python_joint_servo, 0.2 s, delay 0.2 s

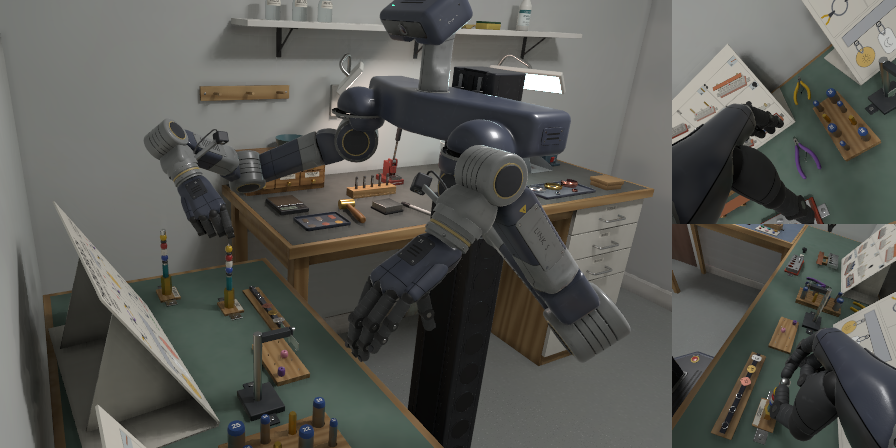R joints 32 70 -57 76 105 -104 -34, 439 -103 171, -40 1 -92, 3 100 0, 2, tips 18 34 106, 18 57 108, 7 44 65, -10 42 58, -22 41 52. L joints 87 68 -44 110 74 -103 6, 383 421 232, 0 0 -100, -100 0 0, 96, tips 15 12 123, 21 -106 124, 4 -106 125, -13 -107 122, -28 -104 102. Torso joints 536. Base. Camera 753 922 617, -45 -82 -36, -88 47 5
right.servo_j([0.567, 1.227, -1.003, 1.320, 1.828, -1.817, -0.593])
right.gripper.move(0.002)
right.move_thumb(0.018, 0.034, 0.106)
right.move_index(0.018, 0.057, 0.108)
right.move_middle(0.007, 0.044, 0.065)
right.move_ring(-0.010, 0.042, 0.058)
right.move_little(-0.022, 0.041, 0.052)
left.servo_j([1.523, 1.186, -0.763, 1.923, 1.293, -1.790, 0.099])
left.gripper.move(0.096)
left.move_thumb(0.015, 0.012, 0.123)
left.move_index(0.021, -0.106, 0.124)
left.move_middle(0.004, -0.106, 0.125)
left.move_ring(-0.013, -0.107, 0.122)
left.move_little(-0.028, -0.104, 0.102)
torso.move(0.536)
base.move(0.000, 0.000, 0.000)

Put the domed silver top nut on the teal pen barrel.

right.servo_j([0.567, 1.225, -1.009, 1.319, 1.830, -1.814, -0.594])
right.gripper.move(0.000)
right.move_thumb(0.018, 0.037, 0.105)
right.move_index(0.019, 0.054, 0.106)
right.move_middle(0.007, 0.044, 0.067)
right.move_ring(-0.010, 0.042, 0.059)
right.move_little(-0.021, 0.040, 0.055)
left.servo_j([1.523, 1.185, -0.764, 1.923, 1.293, -1.790, 0.099])
